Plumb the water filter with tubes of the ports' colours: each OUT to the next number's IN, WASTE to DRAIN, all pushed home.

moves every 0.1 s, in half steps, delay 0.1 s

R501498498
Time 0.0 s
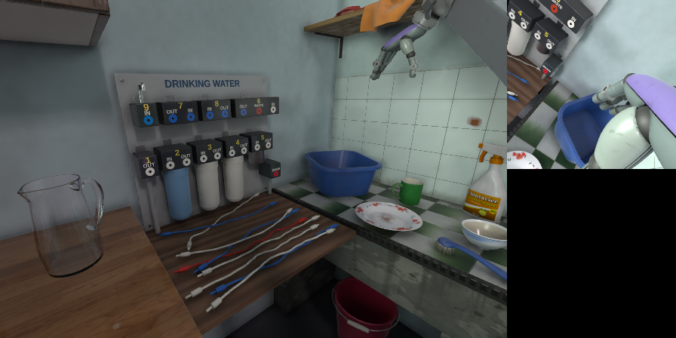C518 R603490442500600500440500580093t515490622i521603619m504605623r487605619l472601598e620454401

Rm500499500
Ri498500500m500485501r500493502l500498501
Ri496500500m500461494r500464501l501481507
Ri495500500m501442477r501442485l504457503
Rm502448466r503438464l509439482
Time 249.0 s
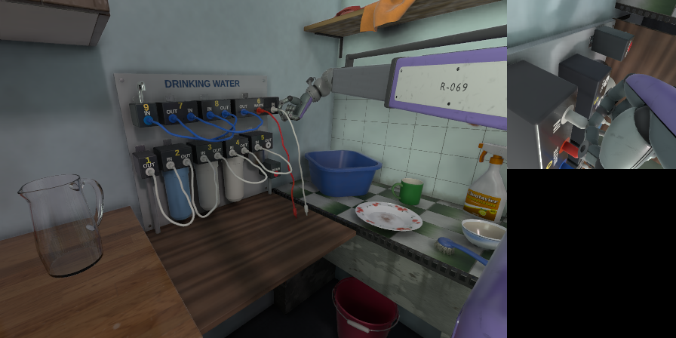C518 R519517484401499488496598521000t518540603i520554603m507533570r492529564l483531556e571493456

R503498493
hold
hold
Rt503521483i505481482
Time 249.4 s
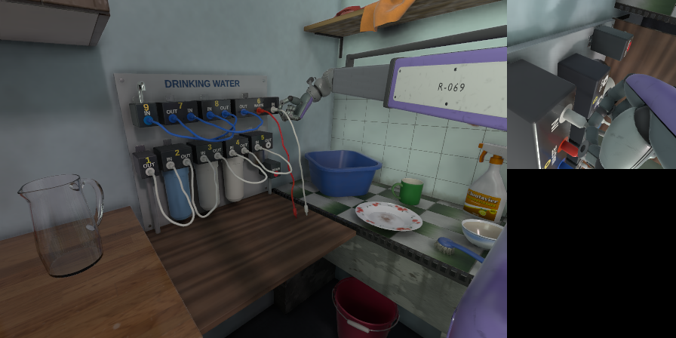C518 R519517483401499487496598521000t518540603i520554603m507533570r492529564l483531556e572492455

Rt502518487i504484486m499500502r500500501l500500502
Rt501507496i501495495m499501508r500501505l500500504
Rt499493501i499509501m499503513r500500508l500501511
Rt499489502i498513502m499503513r499502511
Rt499486502i498514502l500500506
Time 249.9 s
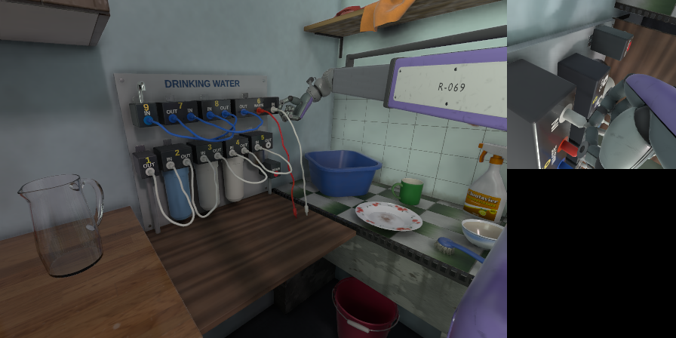C518 R519517483401499487496598521000t518535604i519561604m506535581r492529572l482532564e572492455

Ri499508502m500501505l500500503
Rt500497499i499502500m500501503r500501503l500501502
Ri500499500l500501504
hold
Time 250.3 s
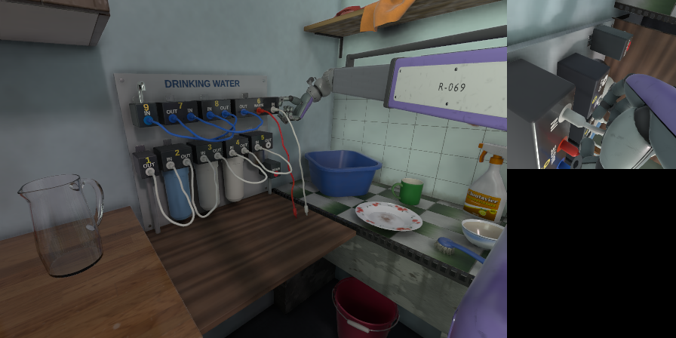C518 R519517483401499487496598521010t517527604i517568605m506536586r491531578l482532568e572492455

Rl500500503
R513498500
R532500502
R550508497495504502500r500500499
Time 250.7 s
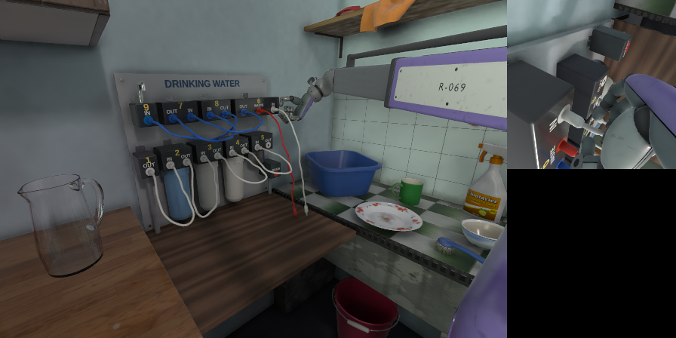C518 R522517483401499487496598521009t517528604i518567605m506536587r491531579l482532570e574492455

R561524489484514506500
R560542475474524508500
R558556465465530508500
R551564458463532507500
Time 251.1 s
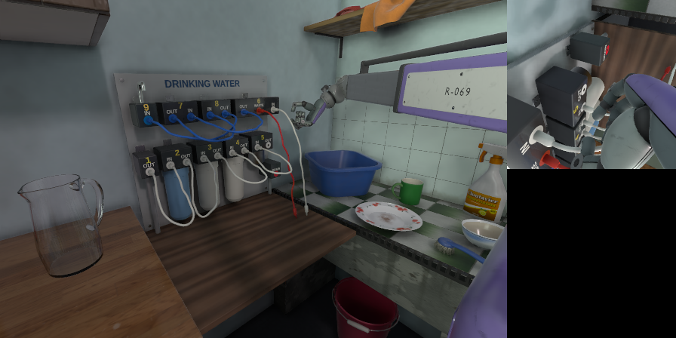C518 R534525480400493503493600505009t517528604i518567605m506536587r491532579l482532570e585501448

R545568455462534506500
R537568453460534505500
R536568453460534505500
R531572453460534505500
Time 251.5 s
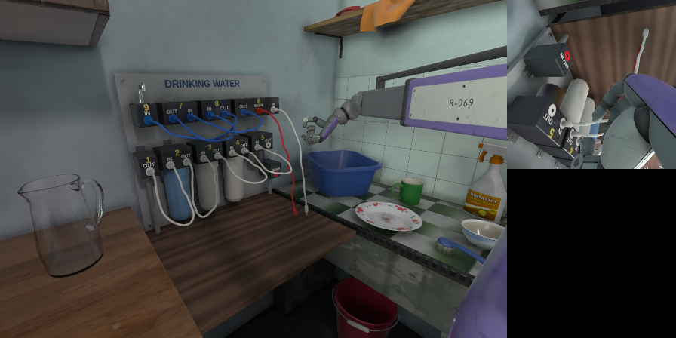C518 R543540472405493529486597479009t517528604i518567605m506536587r491532579l482532570e591513434

R527574453461534504500
R522574453459532503500
R519574454459532503500
R514574456457530502500
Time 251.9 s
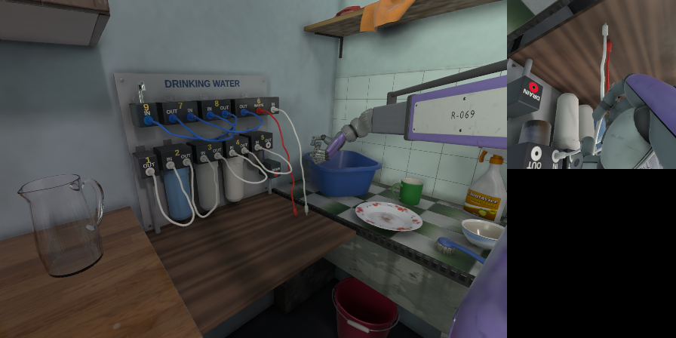C518 R548556463415502552475586456009t517528604i518567605m506536587r491532579l482532570e594525421

R510574456457530502500
R506576459456530504500
R502578459456528504500
R499578460456528504500
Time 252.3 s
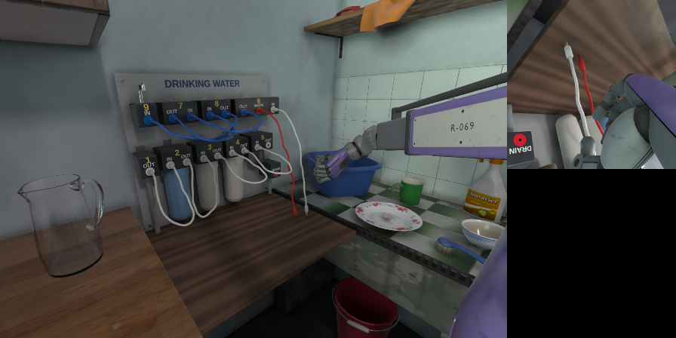C518 R550573455428519566461569438009t517528604i518567605m506536587r491532579l482532570e593535413

R496578463456528504500
R491576467457526506500
R488572474459522507500
R485558484466518506500
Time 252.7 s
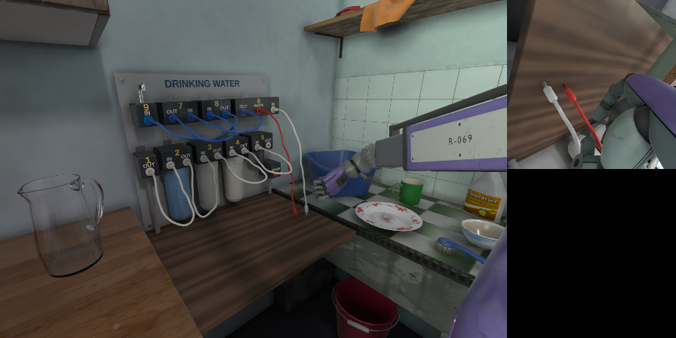C518 R549590448439537570446546430009t517528604i518567605m506536587r491532579l482532570e590547409

R485544495474514503500
R489528499484508501500
hold
hold
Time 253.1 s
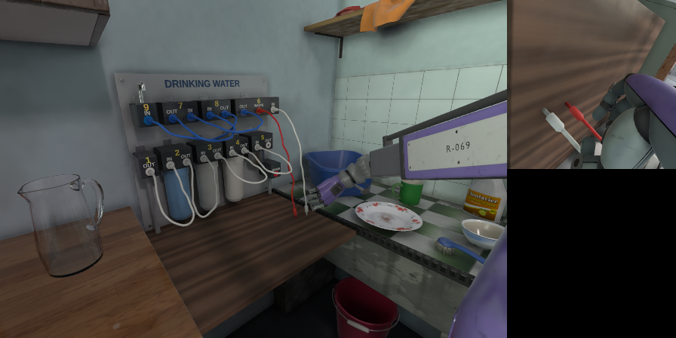C518 R547596448443545569441536428009t517528604i518567605m506536587r491532579l482532570e588552410

R501498498
hold
R499502502t500502500i500498500
R494510513493502501500t500505500i500495499
R488520525486504502500
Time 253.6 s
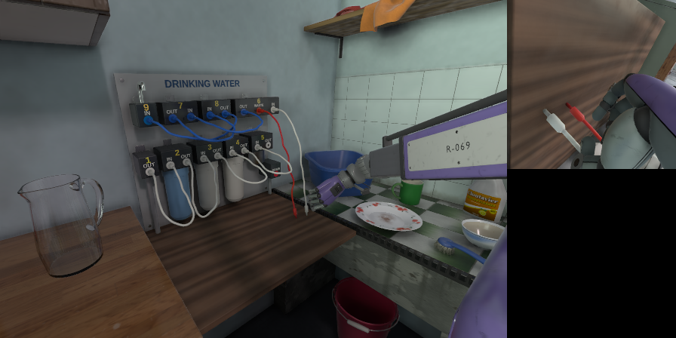C518 R546597449444546569440535428007t517530604i518566605m506536587r491532579l482532570e588552411

R486524531482504500500t501503499m500500499r500500498l500500499
R486524529482504500500t501509496i502491495m500499496r500499496l501500497
R485518522t500499500i500499500m500500501r500500499l500500501
R486514516t500500499i501497499m500500501l500500501
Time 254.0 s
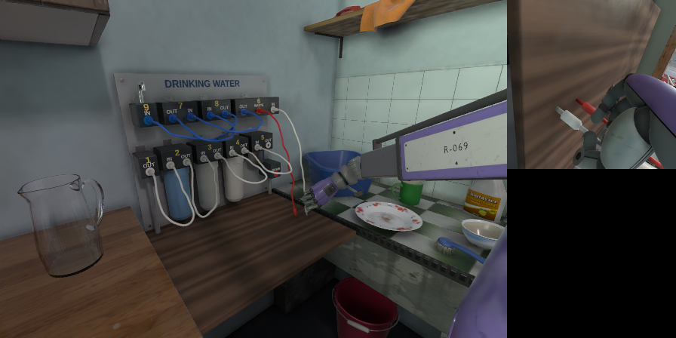C518 R543603455445553565438526426000t518536602i519558602m506535584r491531577l482532568e585556420

R491506509500500500500t499496502i499504502r500500501
Rm500501501l500501501
hold
Rt500500501
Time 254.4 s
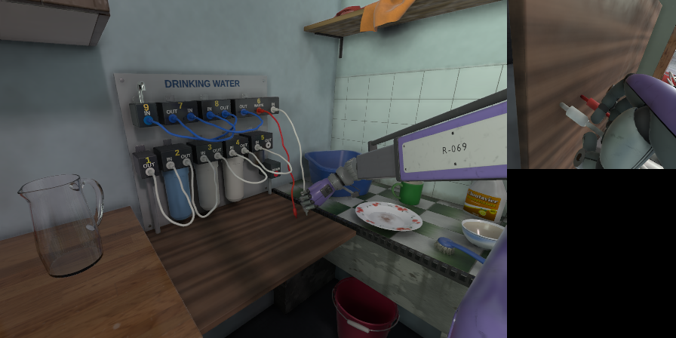C518 R542604456445553565438526426002t517533604i518562604m506537587r491531578l482533570e584557421

hold
Rt500503500i500497500
Rt500505500i500496500
hold
Ri501495499
Rt500502500i501495499
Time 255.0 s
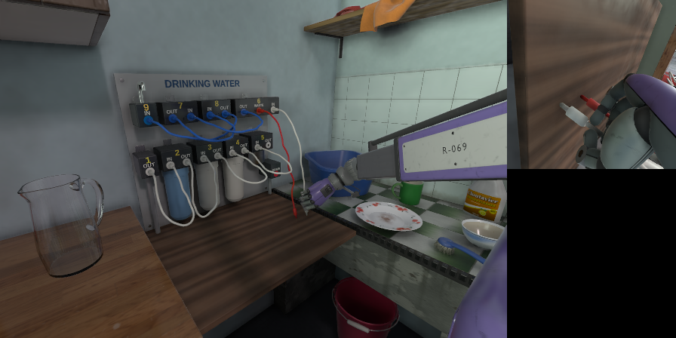C518 R542604456445553565438526426000t517537604i519558604m506537587r491531578l482533570e584557421

hold
Rt501503500i501495498
Ri501495498
Rt500504499
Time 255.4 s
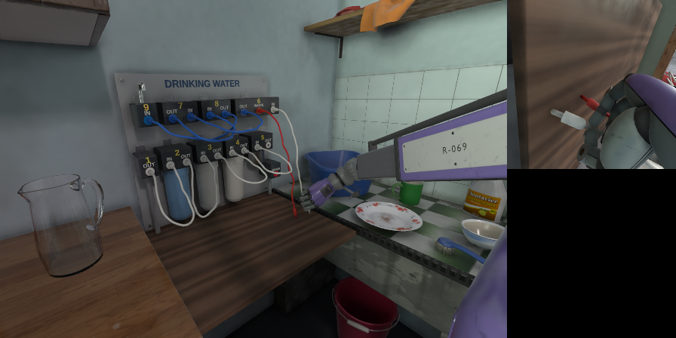C518 R542604456445553565438526426000t517538605i520556605m506537587r491531578l482533570e584557421

Rt501505496i501493495m500499499r500500499l501500500
Rt502515489i503485487m500498496r500499496l501499497
Rt504522482i505479480
Rt504523481i506478479m500498496r500499496l502499496
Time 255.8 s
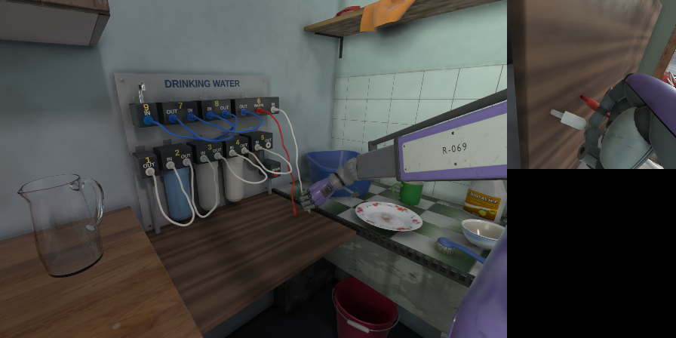C518 R542604456445553565438526426000t518539604i519555604m506535584r491531576l482532568e584557421

Rt504523482m500498496r500499496l502500496
R500492500501500498500m500498496r500499496l502500496
R500482500504500495500m500499496r500499496l501499496
R502472501511498492500m500499496r500499496l501499496
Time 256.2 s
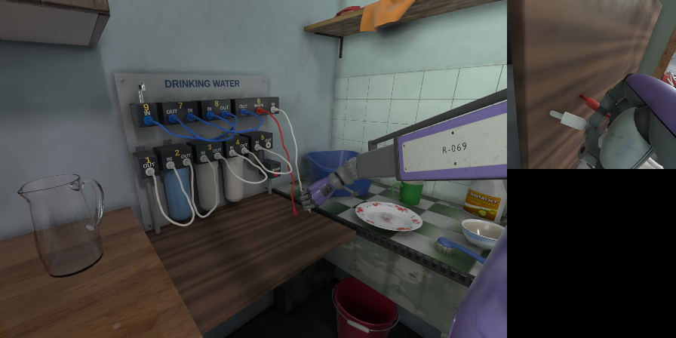C518 R542602456446553565439528426000t518539603i519555604m506533580r492530572l484531563e584556421

R505464504518498486500m500499496r500499496l500499496
R506458507526496481500m500499496r500499496
R505458509532494480500m500499496r500499496l500500498
R505462509530494483500m500499496r500500496l500501498
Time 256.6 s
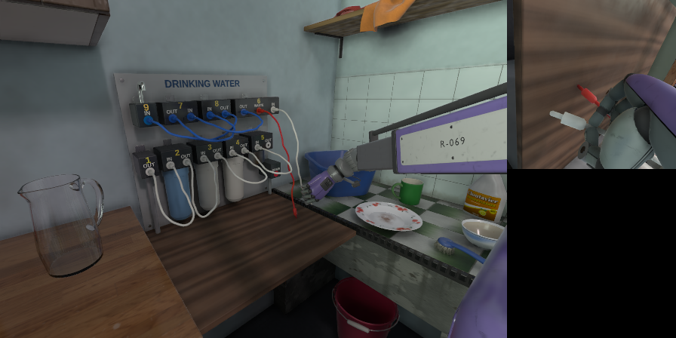C518 R543594458450547572445547431000t518540603i519555604m507532575r492528568l483530559e581547417

R502470510526494488500m500500496r500500496
R499480506519496493500
Rm500501498r500500497
R500496500503500499500m500501498
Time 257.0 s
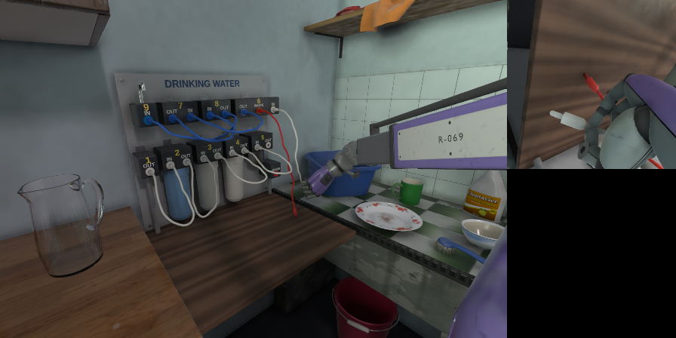C518 R543590459450541576450559436000t518540604i519555604m507532571r492528565l483531557e580543414

hold
hold
R498482508503494499500
R492466516505486498500
R487456523511474494500
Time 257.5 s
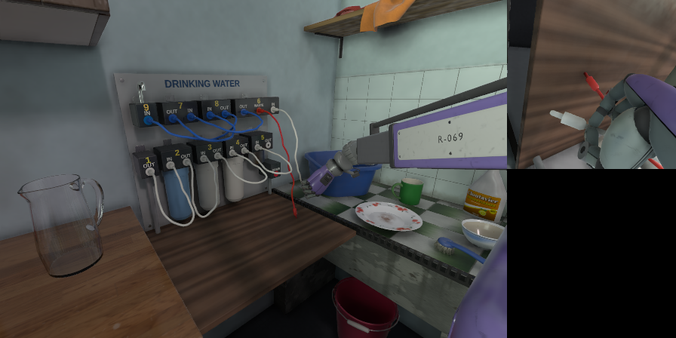C518 R543587461448540576453560436000t518540604i519555604m507533570r492528564l483531556e579540417

R482458525517464492500
R480458524521456492500
R477460520522454491500
R476460518523452489500
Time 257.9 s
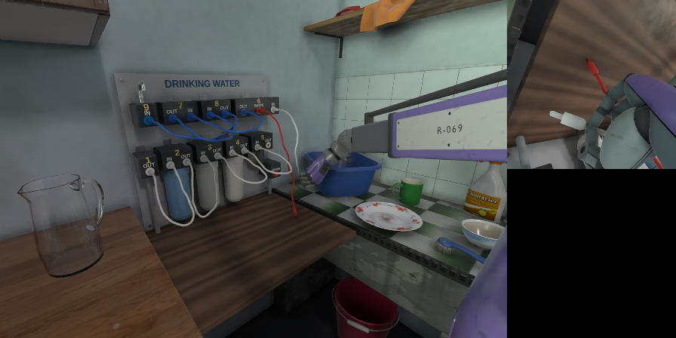C518 R538579465431534564474570434000t518540603i519555604m507533570r492528564l483531556e578533427

R475462515525452490500
R476464513525452490500
R478464509525454490500
R478464509525454490500
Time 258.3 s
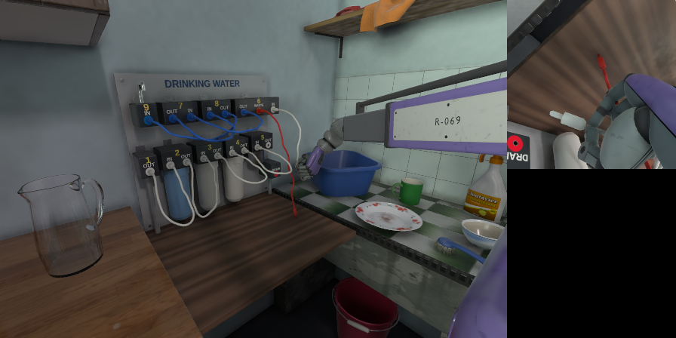C518 R533571468415531543502582443000t518540603i519555604m507533570r492528564l483531556e573526435

R479466508527452490500
R477466507527452490500
R477466507527454490500
R479466508527456490500
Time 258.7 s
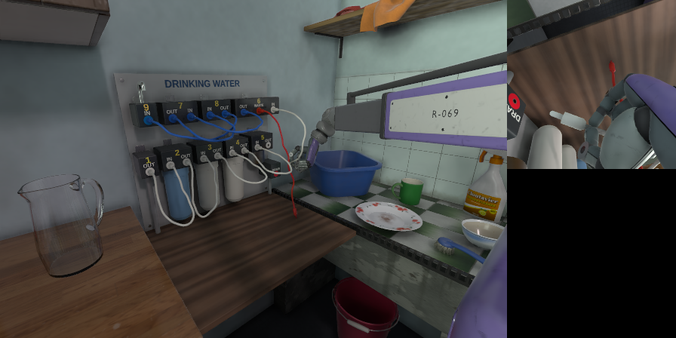C518 R528565468407532518524590464000t518540603i519555604m507533570r492528564l483531556e568518442

R480466506528454491500
R478466505528454491500
R479464508528454491500
R480468510525458494500
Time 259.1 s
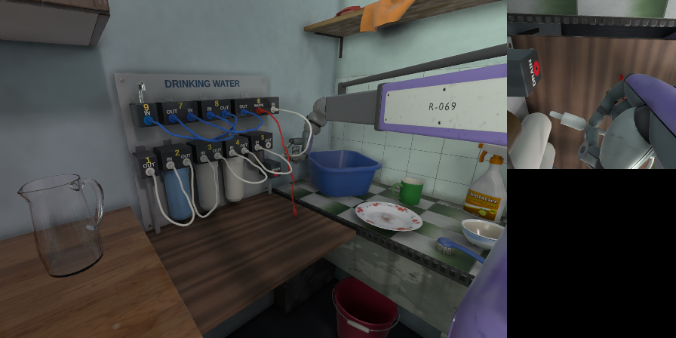C518 R523558469407537494538592493000t518540603i519555604m507533570r492528564l483531556e561511446

R479472512522464495500
R480480515517474497500
R483486517510484498500
R490490511
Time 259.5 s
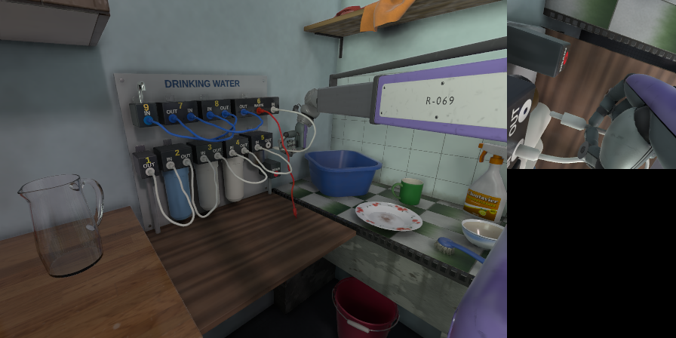C518 R519554472412542478540590515000t518540603i519555604m507533570r492528564l483531556e556506451

hold
R501498498502500501500
R501498498
R501498498500500500500
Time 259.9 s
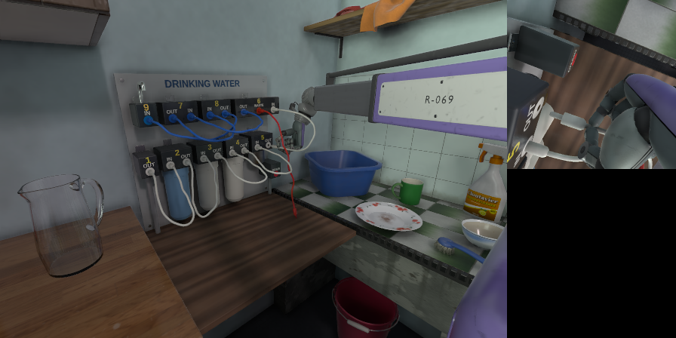C518 R518553473413543477540590517000t518540603i519555604m507533570r492528564l483531556e556506451

hold
R497498501502502501500
R494498508504506502500
R490498511504508502500
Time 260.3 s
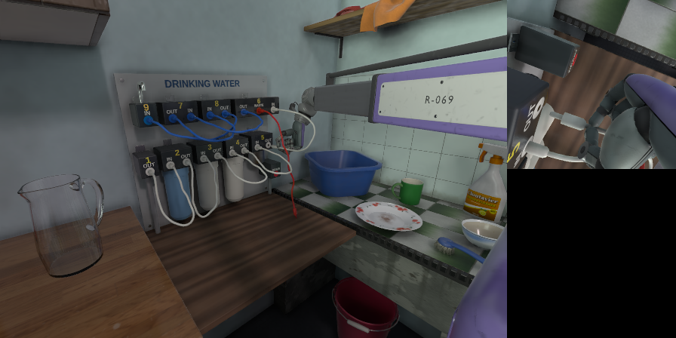C518 R517553473412543478540590518000t518540603i519555604m507533570r492528564l483531556e555506451

R490498511502506501500
R491498509
R493498510
R492498512
